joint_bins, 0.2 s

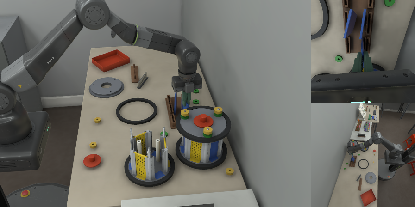R joints -13 62 49 0 68 95, 734 93 104, 0 0 -100, 99 15 0, 3. Torso joints 445. Base. Camera 545 -994 903, 5 81 -59, 100 -7 -2

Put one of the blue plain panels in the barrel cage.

128 121 125 128 137 128 0 128 128 128 128
